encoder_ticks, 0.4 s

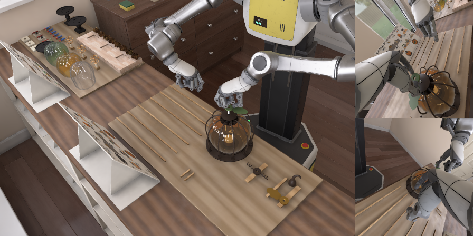R joints 42 45 -28 118 95 -90 -34, 523 -142 977, -3 -1 -100, -21 98 0, 39, tips 13 13 129, 16 89 130, 7 47 80, -11 44 71. L joints 74 62 -81 132 53 -49 46, 558 75 1002, 4 -1 -100, -61 79 -3, 12, tips 17 -32 122, 18 -71 124, 7 -48 67, -11 -47 60. Torso joints 738. Base. Camera 1386 620 1903, -51 -51 -69, -63 77 -10
2531,2565,1729,3395,3132,1020,1661,39,13,13,129,16,89,130,7,47,80,-11,44,71,2891,2752,1132,3544,2649,1488,2570,12,17,-32,122,18,-71,124,7,-48,67,-11,-47,60,738,0,0,2048

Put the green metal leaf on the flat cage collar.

2531,2565,1728,3395,3131,1021,1661,39,12,13,129,16,89,130,7,47,80,-11,44,71,2866,2746,1130,3547,2598,1486,2582,0,17,-39,120,18,-64,121,7,-48,67,-11,-47,60,738,0,0,2048
